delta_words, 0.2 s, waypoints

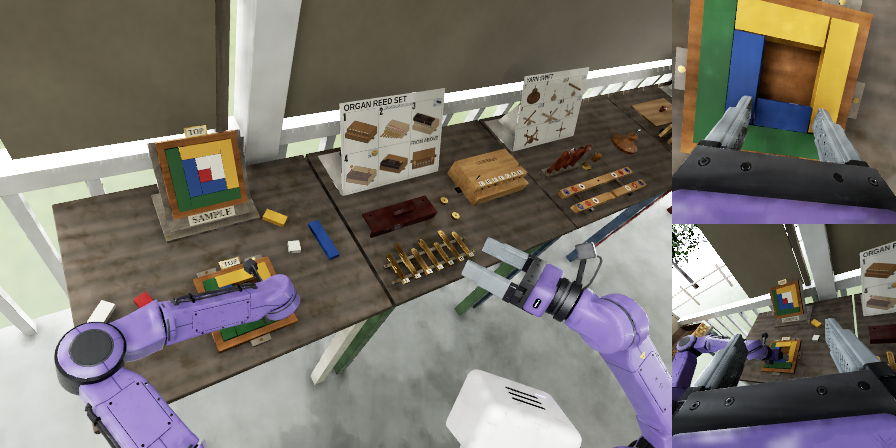R 383 534 375, -75 26 61, 67 24 70, 94. L 16 962 446, -17 93 33, 89 0 46, 74. Base. Camera 1003, 18 78 60, 98 -22 0

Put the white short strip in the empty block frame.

L left 1 up 4 near 1 tipaway 0 open 7 B500500500
